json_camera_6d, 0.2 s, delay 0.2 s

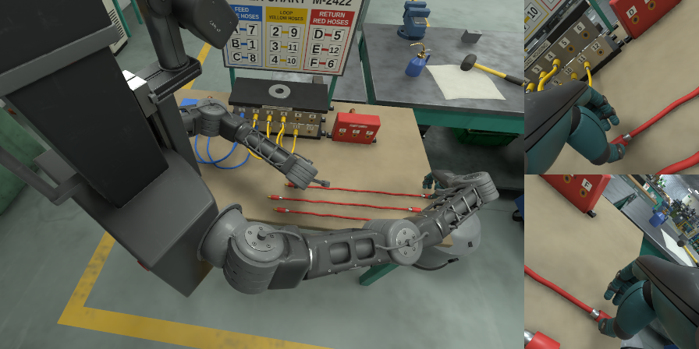R 612 61 925, 7 56 82, 10 -82 56, 28, tips 15 25 124, 24 68 125, 7 68 125, -10 40 66. L 128 24 954, -7 56 83, -11 82 -56, 28, tips 16 -25 124, 24 -68 125, 6 -69 126, -10 -41 66. Base. Camera 1652, 0 -58 -82
{"right": {"position": [0.612, 0.061, 0.925], "rotation": [-0.992, -0.044, 0.120, 0.104, -0.824, 0.556], "gripper": 0.028, "thumb": [0.015, 0.025, 0.124], "index": [0.024, 0.068, 0.125], "middle": [0.007, 0.068, 0.125], "ring": [-0.010, 0.040, 0.066]}, "left": {"position": [0.128, 0.024, 0.954], "rotation": [0.991, 0.133, -0.006, -0.114, 0.821, -0.560], "gripper": 0.028, "thumb": [0.016, -0.025, 0.124], "index": [0.024, -0.068, 0.125], "middle": [0.006, -0.069, 0.126], "ring": [-0.010, -0.041, 0.066]}, "base": [0.000, 0.000, 0.000]}

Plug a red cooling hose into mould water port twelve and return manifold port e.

{"right": {"position": [0.611, 0.081, 0.948], "rotation": [-0.992, -0.045, 0.115, 0.102, -0.821, 0.561], "gripper": 0.020, "thumb": [0.015, 0.029, 0.124], "index": [0.024, 0.063, 0.125], "middle": [0.007, 0.063, 0.125], "ring": [-0.010, 0.040, 0.066]}, "left": {"position": [0.127, 0.041, 0.975], "rotation": [0.991, 0.134, -0.009, -0.116, 0.822, -0.558], "gripper": 0.020, "thumb": [0.015, -0.029, 0.124], "index": [0.024, -0.064, 0.125], "middle": [0.006, -0.063, 0.125], "ring": [-0.010, -0.041, 0.066]}, "base": [0.000, 0.000, 0.000]}
